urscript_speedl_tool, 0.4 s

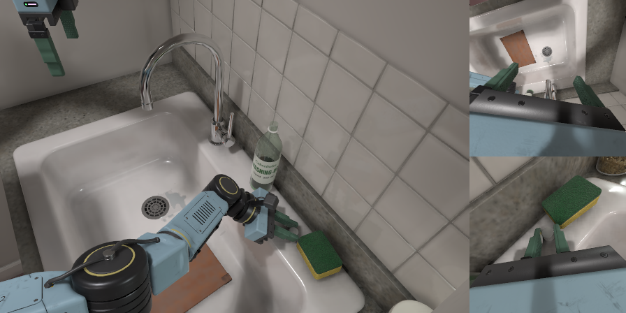R 183 691 370, 85 52 -9, -10 -1 -99, 24. L -283 339 526, 0 100 0, -11 0 99, 110. Camera 709, 5 76 65, 100 -7 0

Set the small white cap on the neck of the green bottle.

speedl(in_tool([0.001, 0.001, -0.001, 0.00, 0.00, 0.00]), a=5) # right
rq_move(216) # right
speedl(in_tool([0.000, 0.000, 0.000, 0.00, 0.00, 0.00]), a=5) # left
rq_move(0) # left
